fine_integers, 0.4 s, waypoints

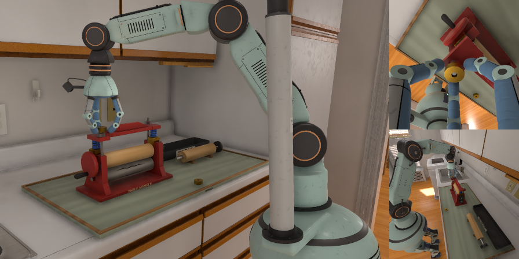R 431 325 223, -1 0 -100, 24 -97 0, 34, tips 0 -25 146, 22 12 147, -22 12 147. Base. Camera -379 868 426, 63 -75 -21, -76 -65 4
43065,32518,22311,31170,3857,-86,3435,0,-2516,14608,2182,1225,14659,-2213,1234,14653,0,0,0

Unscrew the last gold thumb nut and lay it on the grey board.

43093,32560,22341,29914,-9694,-97,2528,0,-2116,14608,1782,1025,14659,-1813,1034,14653,-35,-29,-1
